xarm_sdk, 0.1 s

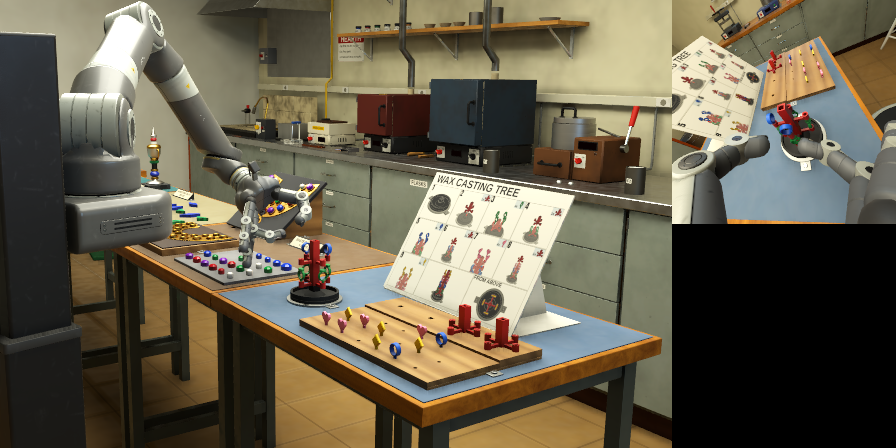R 573 66 134, 3 -87 -50, -87 22 -45, 33, tips 0 -29 158, 30 125 157, 0 27 160, -30 124 157. Base. Camera -616 -1223 480, 71 68 -19, 70 -72 1
arm.set_servo_cartesian([573.1, 66.5, 133.6, -137.9, -48.1, -138.4])
arm.set_gripper_position(184)
arm.move_thumb(0.0, -29.3, 158.0)
arm.move_index(30.3, 124.7, 156.9)
arm.move_middle(0.0, 27.0, 160.1)
arm.move_ring(-30.3, 124.1, 157.4)
base.move(0.0, 0.0, 0.0)

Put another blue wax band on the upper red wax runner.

arm.set_servo_cartesian([573.2, 69.6, 140.5, -139.5, -39.8, -140.9])
arm.move_thumb(0.0, -29.2, 158.1)
arm.move_index(30.3, 125.1, 157.1)
arm.move_middle(0.0, 27.1, 160.0)
arm.move_ring(-30.3, 123.7, 157.7)
